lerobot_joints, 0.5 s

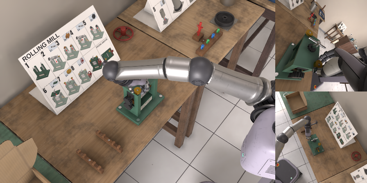R joints 121 -9 -8 52 -10 -100 145, 537 -184 192, 0 -1 -100, -79 -61 0, 24, tips 13 21 105, 17 57 106, 3 58 106, -10 50 102. Torso joints 733. Base. Camera 350 571 1241, 14 -57 -81, -97 -24 0
{"j1.pos": 121.0, "j2.pos": -9.2, "j3.pos": -7.5, "j4.pos": 52.0, "j5.pos": -10.4, "j6.pos": -99.7, "j7.pos": 144.7, "grip.pos": 30, "thumb_x.pos": 13.4, "thumb_y.pos": 20.7, "thumb_z.pos": 104.7, "index_x.pos": 17.4, "index_y.pos": 57.0, "index_z.pos": 105.8, "middle_x.pos": 2.8, "middle_y.pos": 57.7, "middle_z.pos": 105.6, "ring_x.pos": -10.5, "ring_y.pos": 49.6, "ring_z.pos": 102.3, "t1.pos": 733.5, "forward.pos": 0.0, "left.pos": 0.0, "turn_left.pos": 0.0}

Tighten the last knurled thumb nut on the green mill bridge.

{"j1.pos": 128.7, "j2.pos": -12.5, "j3.pos": -4.9, "j4.pos": 65.9, "j5.pos": -18.4, "j6.pos": -85.3, "j7.pos": 130.1, "grip.pos": 42, "thumb_x.pos": 13.4, "thumb_y.pos": 15.4, "thumb_z.pos": 104.4, "index_x.pos": 17.6, "index_y.pos": 63.5, "index_z.pos": 105.6, "middle_x.pos": 2.7, "middle_y.pos": 63.4, "middle_z.pos": 105.2, "ring_x.pos": -10.5, "ring_y.pos": 58.1, "ring_z.pos": 102.3, "t1.pos": 733.3, "forward.pos": 0.3, "left.pos": 0.0, "turn_left.pos": 0.0}
